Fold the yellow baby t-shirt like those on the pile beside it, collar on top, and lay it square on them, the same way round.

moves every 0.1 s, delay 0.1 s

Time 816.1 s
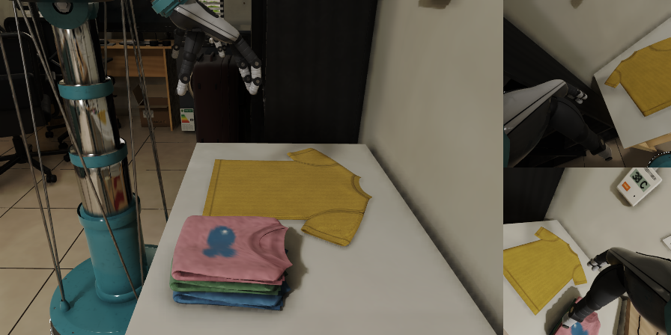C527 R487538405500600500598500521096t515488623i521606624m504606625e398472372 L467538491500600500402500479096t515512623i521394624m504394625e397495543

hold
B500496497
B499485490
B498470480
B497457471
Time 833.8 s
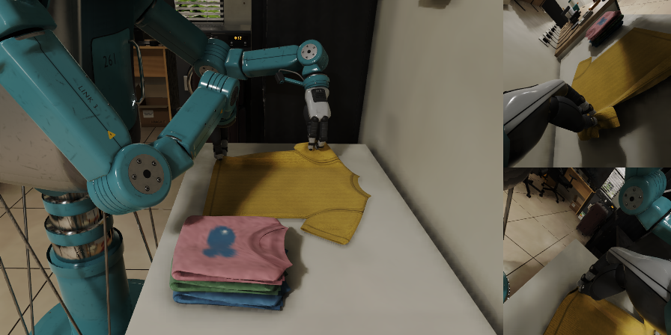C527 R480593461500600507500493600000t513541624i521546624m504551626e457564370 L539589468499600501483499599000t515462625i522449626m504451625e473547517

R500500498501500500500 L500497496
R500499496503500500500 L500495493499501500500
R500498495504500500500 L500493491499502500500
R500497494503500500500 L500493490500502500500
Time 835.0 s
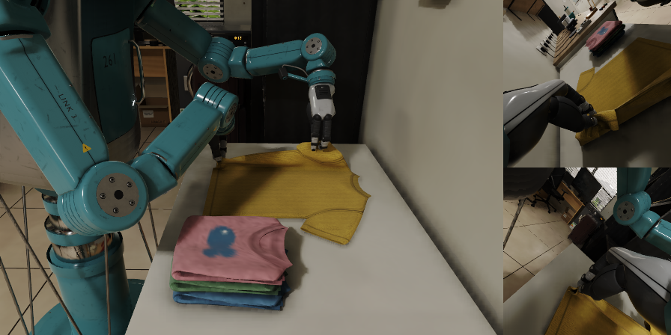C527 R480591454500597524500476597000t513541624i521546624m504551626e451565357 L539584452500600500491500600000t515462625i522449626m504451625e477545508

R500504491506500500500 L500507482500503500500
R500504492506500500500 L500508483500502500500
R500504493506500500500 L499509485500502500500
R500505493505500501500 L499510486499503500500
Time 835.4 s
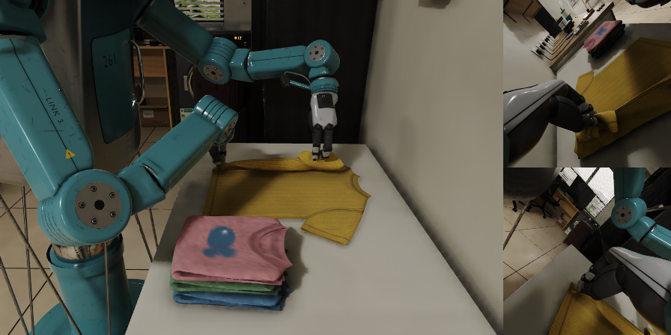C527 R480593451500595533500467595000t513541624i521546624m504551626e447565351 L538587445500600500495500600000t515462625i522449626m504451625e479545502

R500505493505500501500 L500511488
R500505494504500500500 L500511490500502500500
R500505495504500500500 L499511493
R501504496504500500500 L500510494500502499500
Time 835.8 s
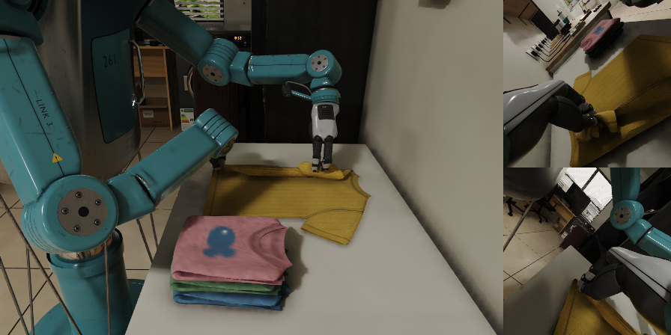C527 R480595448500592539500461592000t513541624i521546624m504551626e444565348 L538592441500600500498500600000t515462625i522449626m504451625e479545498

R500504497503500500500 L500510495
R500504498503500500500 L500508496500502500500
hold
hold
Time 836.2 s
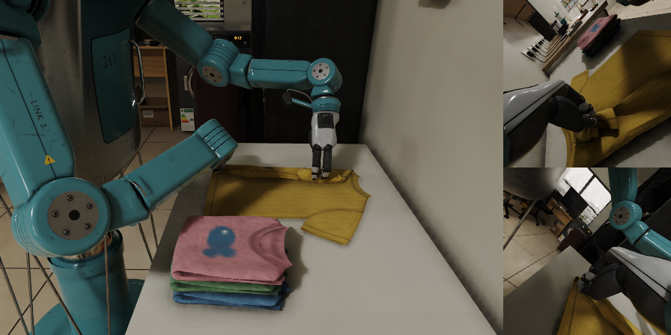C527 R480596447500590543500457590000t513541624i521546624m504551626e443565347 L538595439500600500500500600000t515462625i522449626m504451625e479545496

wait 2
Rt506527487i498485492 L500501500t503469486i497519491
R500500499t504516493i499494497m501497497 Lt502480491i498510495m501502497
R500499498t503495500i501512502m500511500 L500500499t501500498i499492499m500489500
R499499497t503482501i501524502m500519500 Lt500515500i500482501m500476502
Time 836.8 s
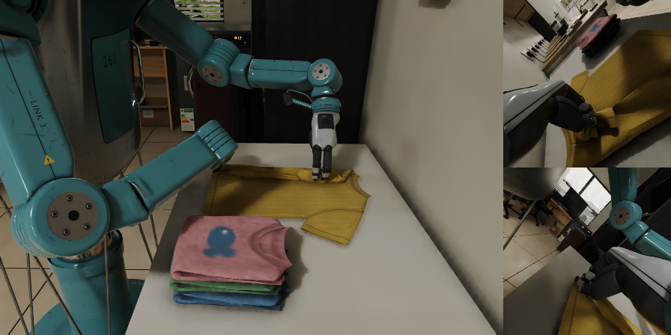C527 R480596447500591543500457591000t513541623i521547624m504552625e443565346 L538595439500600500500500600000t515461625i522448626m504449625e479545496

R499500497t503478501i500523501m500517500 L500500498t500519500i499479499m500480500
R500500496i499517500m500513500 L500500498t500518501m500486500
R501499496499500499500t500493500i499508499 L501500497501499500500t500508500i500493499
R500499495 L501500496m500499500
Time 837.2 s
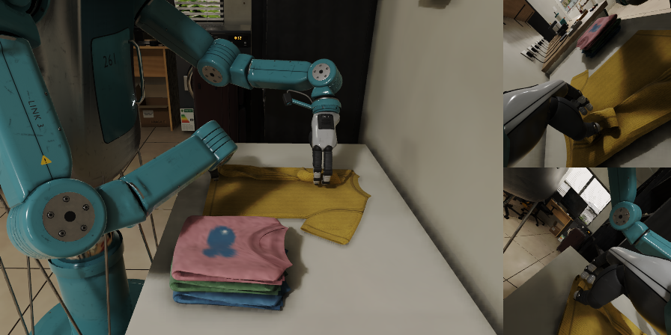C527 R480596446500591542500458591034t515521624i521570626m504571625e442564345 L538595438500600500500500600035t515478624i521428625m504428625e480545495

R500499494i500501500 L500500495500500500500
R500499493 L500499493
R500499493499500500500 L500499492
R500499492 L500499492
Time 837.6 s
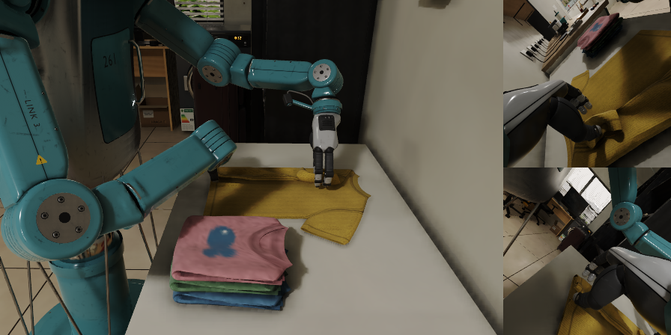C527 R480595443501591542500458591036t515521624i521573625m504573625e442563343 L539595436500600500500500600037t515479624i521427625m504428625e480544493

R500498492498500500500 L500498492
R500497491497500500500 L500496492
R500494491496500500500 L499493492
R501492491495500500500 L498491494
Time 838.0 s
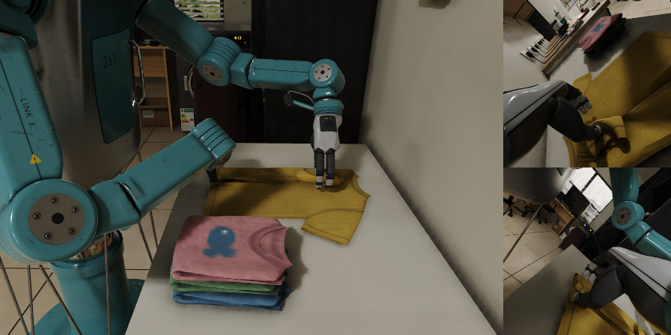C527 R480594439501592538500462592036t515521624i521572625m504573625e442562340 L538594432500600500500500600037t515479624i521427625m504428625e480543491

R501490490494500501500 L498489496
R501488488493500501500 L497488499
R501485486493500500500 L497485499
R501484485493500500500 L496484499
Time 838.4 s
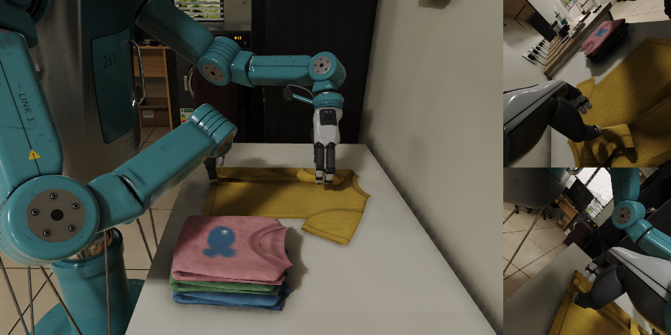C527 R480590434500596530500470596036t515521624i521572625m504573625e445559337 L537589431500600500500500600037t515479624i521427625m504428625e481543492

R502484485493500500500 L495484499
R502486487494500500500 L495486500
R501492492 L498491501
hold
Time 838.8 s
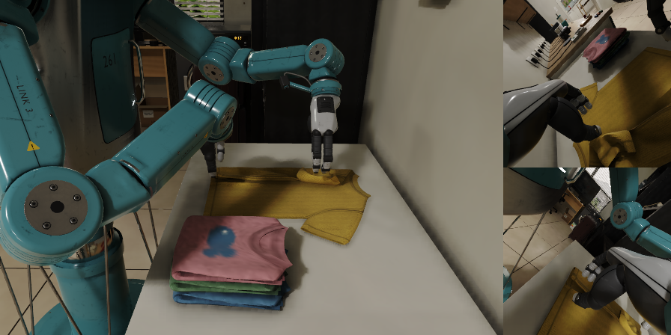C527 R481583428501598521500479598036t515521624i521572625m504573625e448555334 L536582431500600500500500600037t515479624i521427625m504428625e481543494

L500500500
hold
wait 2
R503498495499500500500 L501501506
R506497490498501500500 L502503513
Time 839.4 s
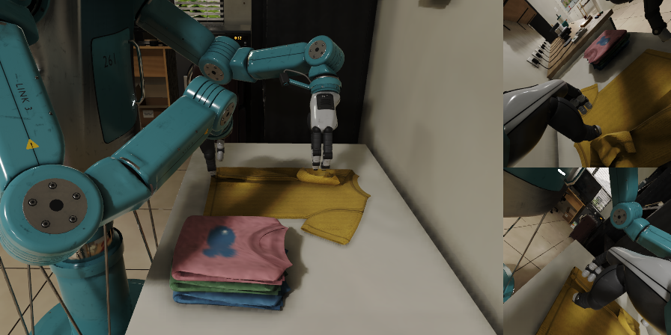C527 R481583427500598521500479598036t515521624i521572625m504573625e448555334 L536582431500600500500500600037t515479624i521427625m504428625e481543494

R509496487497502500500 L503505517
R510496484497502500500 L503507518
R510495482497502501500 L503509517
R511495481496502501500 L503511515
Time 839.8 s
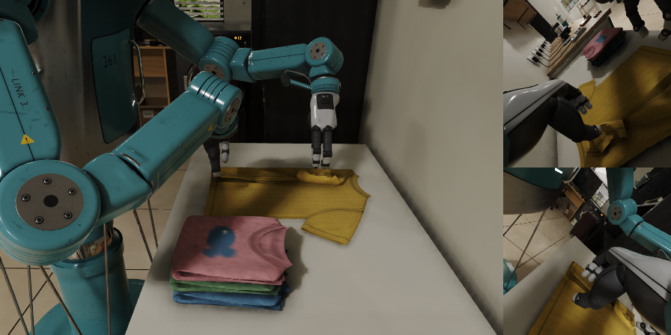C527 R485582421501599517503483599036t515521624i521572625m504573625e449552330 L537585438500600500500500600037t515479624i521427625m504428625e480544498

R512495481496502500500 L503513512
R512496481496502500500 L502515508
R511496482497502501500 L501517505
R510496483497502501500 L501517503
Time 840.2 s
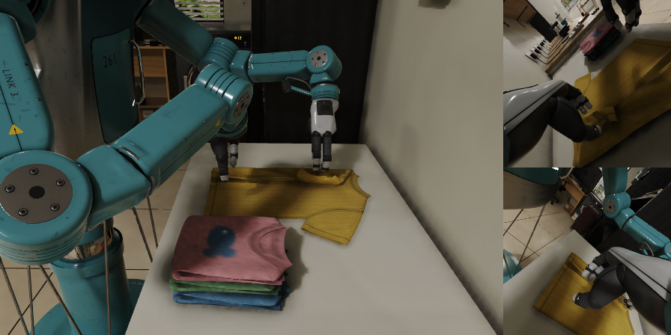C527 R490579413500599511506489599036t515521624i521572625m504573625e450548326 L538591443500600500500500600037t515479624i521427625m504428625e479545499

R508496485497502500500 L501516502
R507497488497502500500 L500514501
R504498494 L500508500
R501500498
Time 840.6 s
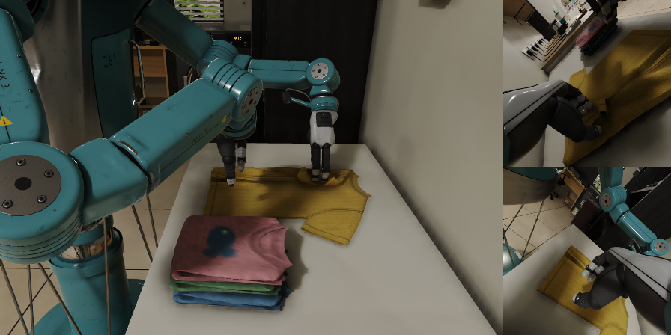C527 R493578407500600507509493599036t515521624i521572625m504573625e451545324 L538597443500600500500500600037t515479624i521427625m504428625e478546498

hold
L500500501
hold
hold
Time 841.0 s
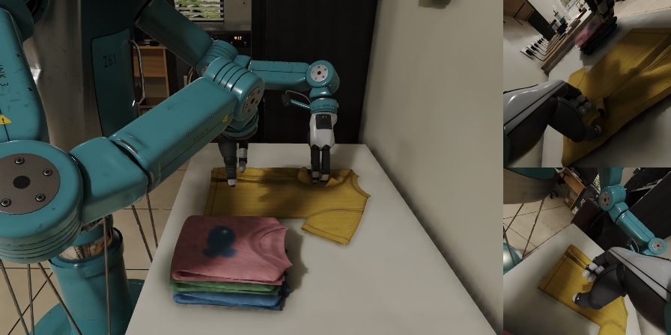C527 R493578406500600507509493599036t515521624i521572625m504573625e451545324 L538597444500600500500500600037t515479624i521427625m504428625e478546498

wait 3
L500501501
L500502501
L500502500
L500503500
L500503500i500501500
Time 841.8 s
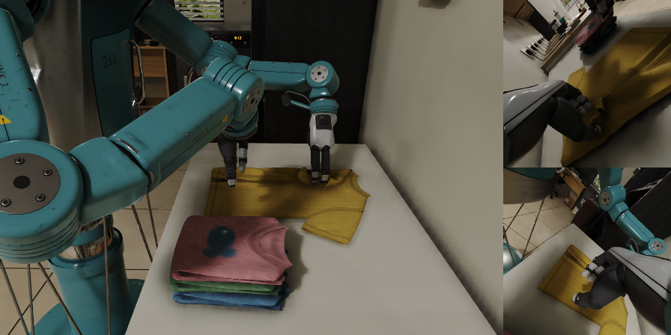C527 R493578406500600507509493599036t515521624i521572625m504573625e451545324 L538598444500600500500500600037t515479624i521427625m504428625e478546498

L500503500
L500504500i500501501
L500500500500500500500m500499501
L500500501t500499500
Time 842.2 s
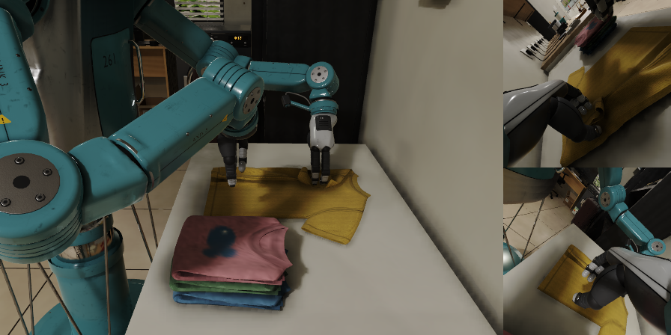C527 R493578406500600507509493599036t515521624i521572625m504573625e451545324 L538598443500600500500500600036t515479624i521428625m504429625e478546498

hold
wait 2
Lm500499500
Li500500499
R505500497 L500496500m500498500
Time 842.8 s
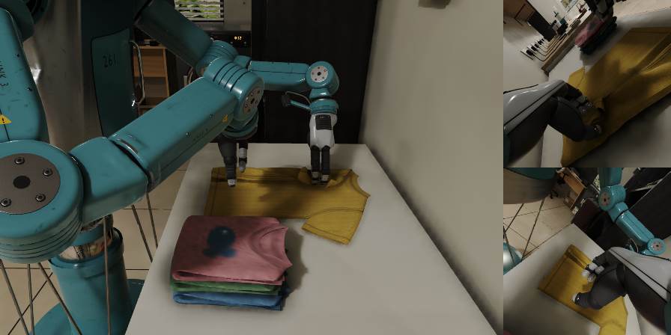C527 R493578406500600507509493599036t515521624i521572625m504573625e451545324 L538598444500600499500501600036t515479624i521428626m504428625e478546498

R511499494499501500500 L500490500501500500500
R516498491498502500500 L499484499
R520497489498503500500 L497480498m500501500
R523497487498503500500 L495479498
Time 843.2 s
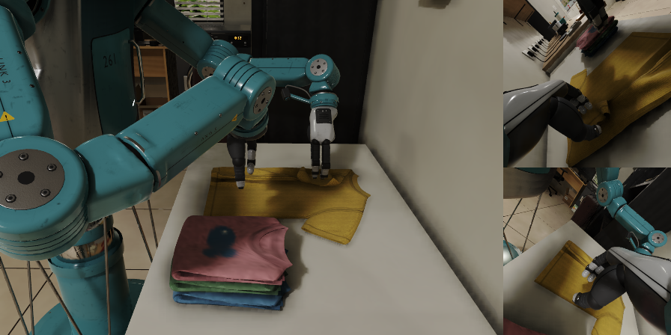C527 R499577403500600505511495599036t515521624i521572625m504573625e453544324 L537592443500600500500500600036t515479624i521428625m504426625e478546500

R524497487498503500500 L492481498
R523497487498503500500 L488483497
R522497487498503500500 L485485497
R520498488498502500500 L483487497
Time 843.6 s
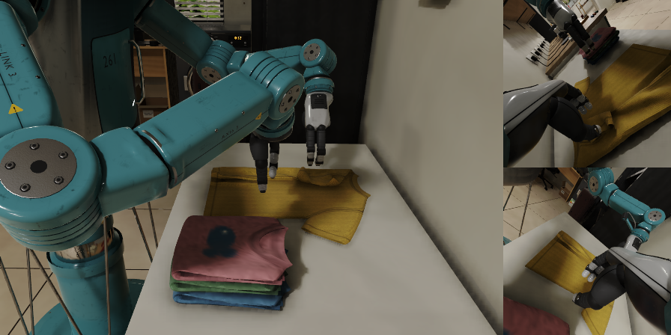C527 R509576397499600502516498599036t515521624i521572625m504573625e457542325 L533584442501600500500500600036t515479624i521428625m504428625e477547503

R517499490498502499500 L484490497500500501500
R511499494 L489494498
R505499498499501500500
hold
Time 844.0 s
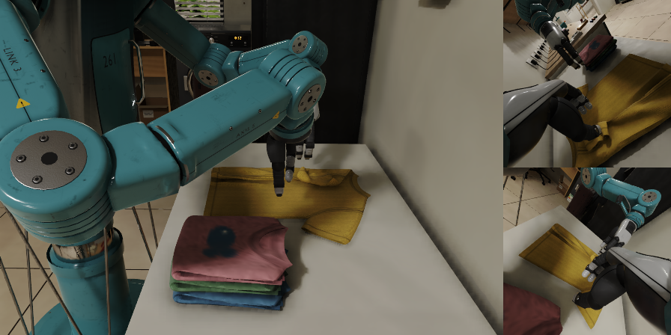C527 R514576394500600500518500598036t515521624i521572625m504573625e459540326 L528581441500600500500500600036t515479624i521428625m504428625e475549505

hold
hold
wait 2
L500500499
hold
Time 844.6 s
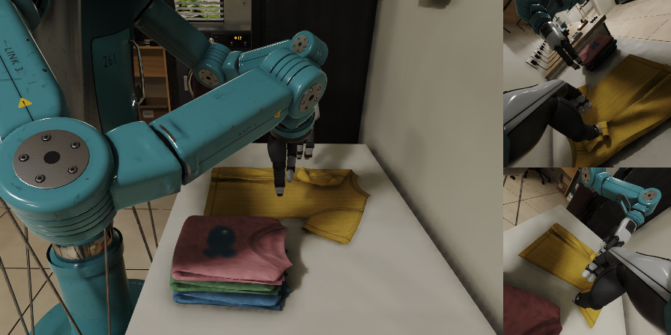C527 R514576394500600500518500598036t515521624i521572625m504573625e459540326 L528581441500600500500500600036t515479624i521428625m504428625e475549505

hold
R507500500500499500500t500501500i500498500m500499500 L492499500
R514500501i500499500 L483499500
R518500502500499500500t500508499i500495499m500497499 L477499500
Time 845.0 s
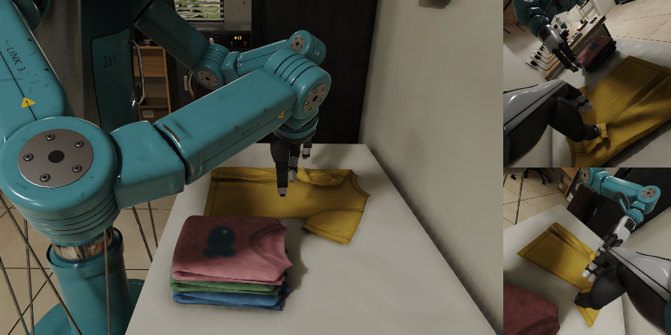C527 R517576394500600500517500599035t515522624i521571625m504572625e461540328 L525581441500600500500500600036t515479624i521428625m504428625e473550506

R520500503500498499500t500502500i500497500m500498500 L475499499
R522500504t500505499i500496499 L473499499
R522501506500498500500t501512497i500492498m500496499 L471500499
R520501507t500501500i500499500m500499500 L470500498
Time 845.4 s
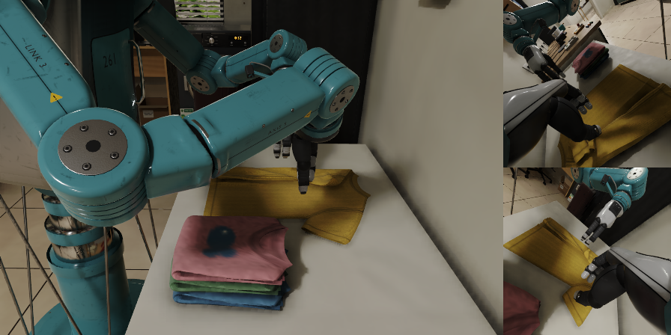C527 R526576396500600500514500599025t515528623i521566624m504570625e467540334 L513580441500600500500500600036t515479624i521428625m504428625e467555510

R518501508500498500500t500505499i500497499m500497499 L470500498
R516501510500498499500t499493502i500505502m500500501 L470500497
R513502514499498499500i500503501 L470501495
R511504521499497499500 L470502490
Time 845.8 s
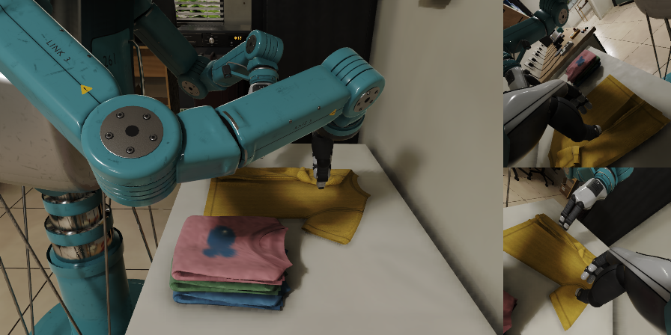C527 R533577400500600500511500599025t515527624i521567625m504568625e473538341 L500580439500600500500500600036t515479624i521428625m504428625e461559513

R509505529500497500500 L469503485
R508506535500497500500 L470504479
R507507539500497499500 L473505476
R505508539500497499500 L479505475
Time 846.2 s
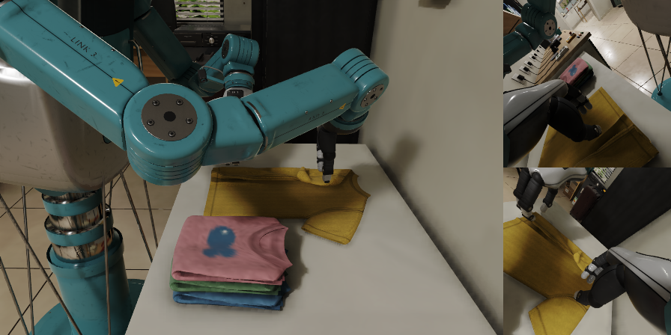C527 R537579414500600500506500600027t515525624i521568625m504568625e479538353 L487582431500600501500499600036t515479624i521428625m504428625e456563510

R502509537500497500500 L484506475
R501509534500497500500 L489506476e501502486
R500508530 L493507477e506498490
R499508528500499499500 L495507478
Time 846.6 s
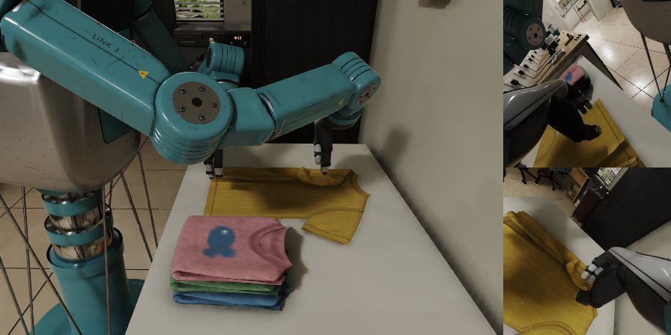C527 R538583429500600499502501600028t515525624i521568625m504568625e482538365 L482585421500600501500499600036t515479624i521428625m504428625e457564504

R499509526501499499500 L496508478
R499510524500499500500 L497508479
R499509521500499500500 L498507480
R499508519 L499506483
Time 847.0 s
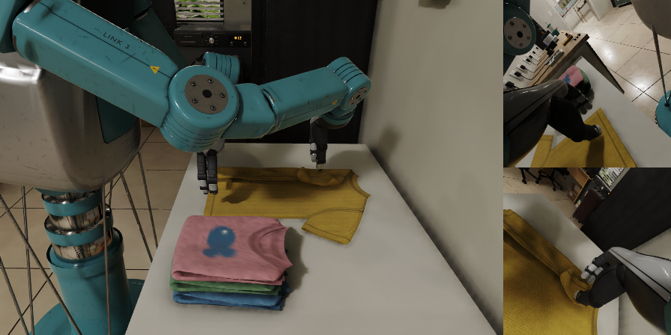C527 R537587440500600500501500600028t515525624i521568625m504568625e483538375 L480588412499600501500499600036t515479624i521428625m504428625e457564497

R499507515500499500500 L499506485
R500504509 L500504491
L500501497
hold
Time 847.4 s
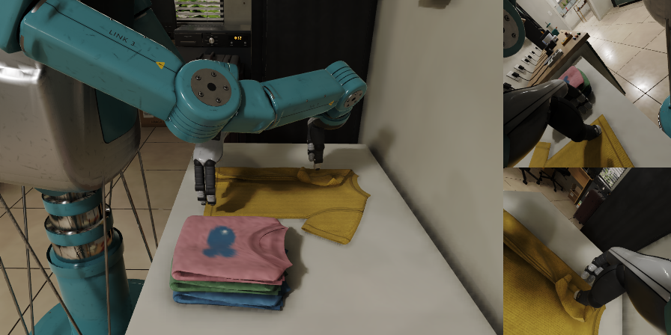C527 R537589444500600500500500600028t515525624i521568625m504568625e483537379 L480590408500600500500500600036t515479624i521428625m504428625e457564494

hold
R500503500
R500506500
R500508500
R500509500
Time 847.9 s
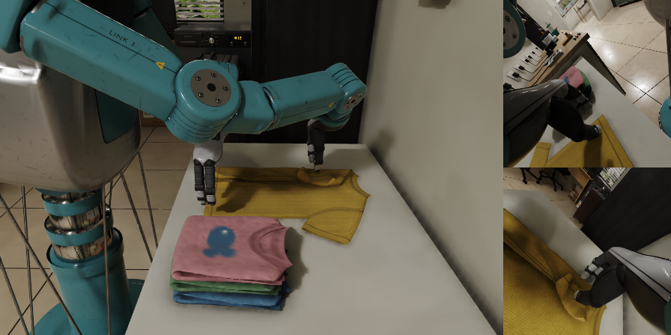C527 R537591444500600500500500600028t515525624i521568625m504568625e483538379 L480590408500600500500500600036t515479624i521428625m504428625e457564494

R500510500
R500510500501500499500
R501509500
R501507499
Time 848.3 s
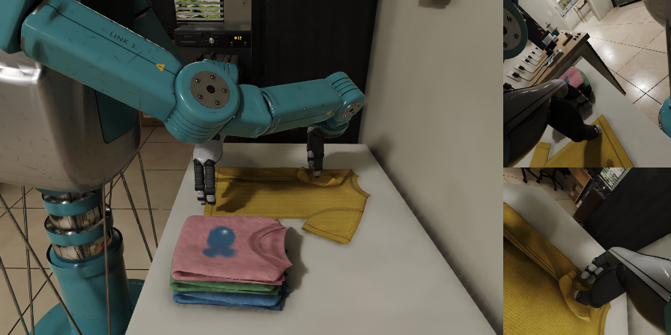C527 R537595444500600500500500600028t515525624i521568625m504568625e482539381 L480590408500600500500500600036t515479624i521428625m504428625e457564494

R500503500
R500502500
hold
hold
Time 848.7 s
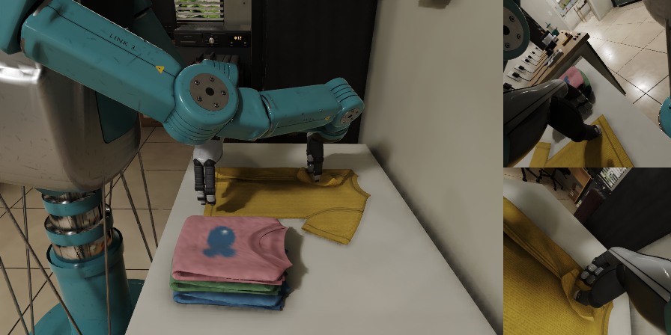C527 R537597444501600500500500600028t515525624i521568625m504568625e482539381 L480590408500600500500500600036t515479624i521428625m504428625e457564494

R500499499t500504500i500497500m500497500
R500499498t500506500i500495500m500495500
R500500497i500495500m500494500
R500500497t500505500i500495500m500494500
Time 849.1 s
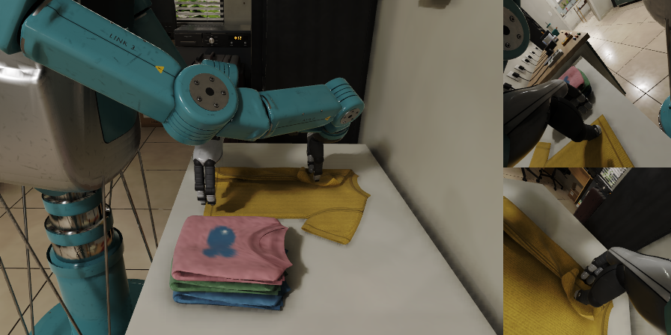C527 R538596443501600500500500600020t515529624i521565625m504565626e482539380 L480590408500600500500500600036t515479624i521428625m504428625e457564494

R500500497t500505500i500495500m500494500
R500500497i500495500m500494500
R500500497t500505500i500494500m500494500
R500500497t500505500i500494500m500494500
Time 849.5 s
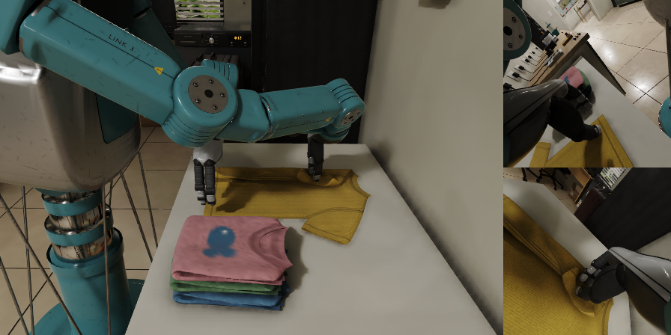C527 R538596442501600500500500600009t515534625i521559626m504558626e482539379 L480590408500600500500500600036t515479624i521428625m504428625e457564494

R500500497t500505500i500494500m500494500
R500501497t500505500i500494500m500494500
R500501498t500505500i500494499m500494499
Rt500506499i500493498m500495499
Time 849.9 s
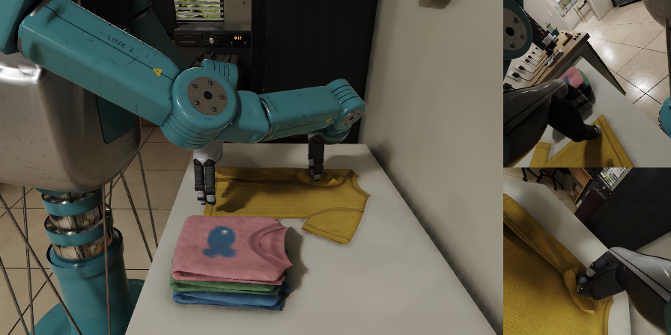C527 R538596441501600501500499600000t515539625i521553626m504551626e482540378 L480590408500600500500500600036t515479624i521428625m504428625e457564494

Rt500507499
Rt500507499
Ri500499499m501498499
Rt502513495i499493497m501494497
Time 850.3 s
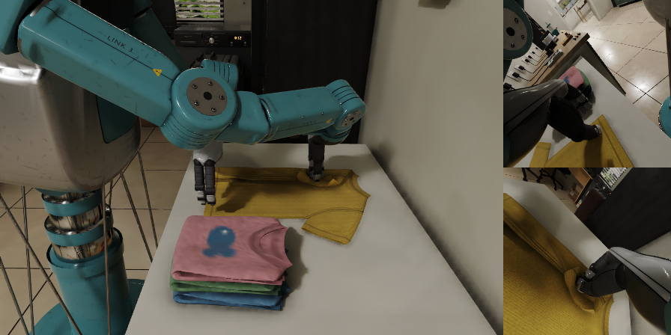C527 R538596441501600501500499600000t514541626i521550625m503549626e482540378 L480590408500600500500500600036t515479624i521428625m504428625e457564494

Rt503523490i498486494m501491496
Rt504530485i497480491m501488494
hold
R500498499501500500500
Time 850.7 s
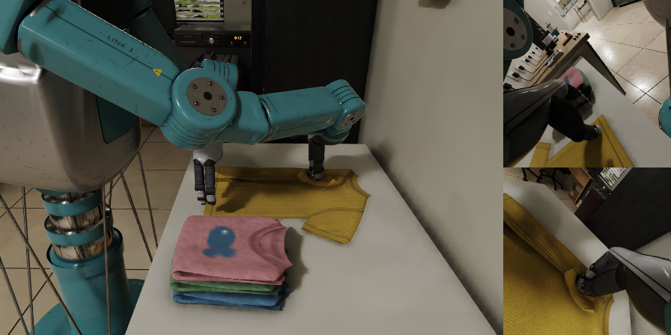C527 R538596441501600501500499600000t513546624i521550625m505545625e482540378 L480590408500600500500500600036t515479624i521428625m504428625e457564494

R500495498502501501500
R500493497503501501500
R499492496504500500500
R499493494505500500500
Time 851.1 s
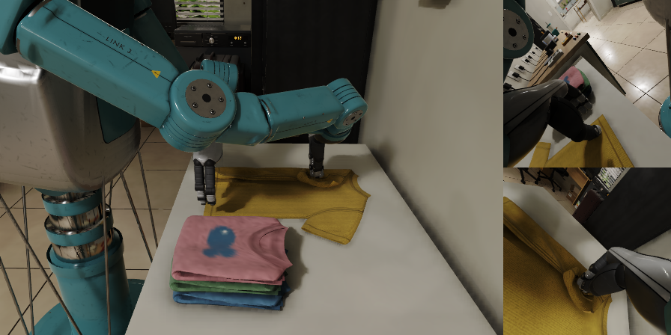C527 R538594440500600504501496600000t515546624i522550625m506545625e481541375 L480590408500600500500500600036t515479624i521428625m504428625e457564494

R500494493506500501500
R501495493506500500500
R501496493505500500500
R500498495
